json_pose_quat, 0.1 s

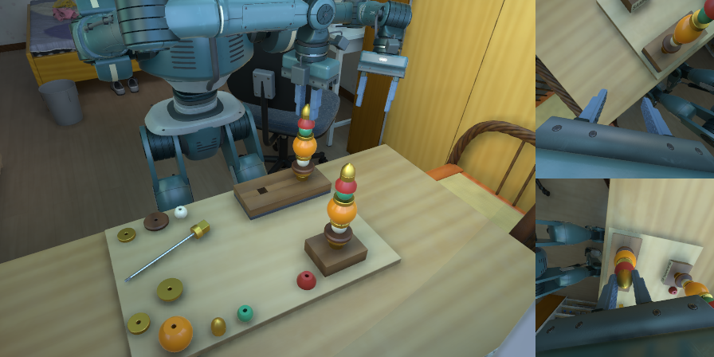R 336 143 1013, 0 0 -100, 91 42 0, 25. L 306 357 969, 27 -32 -91, -77 -64 0, 60. Base. Camera 958 -255 1404, -71 34 -62, 44 90 0
{"right": {"position": [0.336, 0.143, 1.013], "rotation": [0.002, 0.538, 0.843, -0.001], "gripper": 0.025}, "left": {"position": [0.306, 0.357, 0.969], "rotation": [0.092, 0.884, -0.414, 0.195], "gripper": 0.060}, "base": [0.000, 0.000, 0.000]}

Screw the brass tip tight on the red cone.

{"right": {"rotation": [0.000, 0.727, 0.687, 0.000], "gripper": 0.000}}
